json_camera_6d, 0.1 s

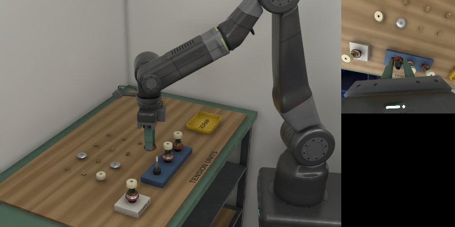R -58 82 1297, 0 89 46, 13 -46 88, 27. Camera 780, 0 -89 -46
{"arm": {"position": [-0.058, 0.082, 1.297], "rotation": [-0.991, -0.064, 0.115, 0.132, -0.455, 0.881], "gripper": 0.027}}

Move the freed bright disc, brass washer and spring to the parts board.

{"arm": {"position": [-0.040, 0.093, 1.277], "rotation": [-0.997, -0.035, 0.062, 0.071, -0.451, 0.890], "gripper": 0.019}}
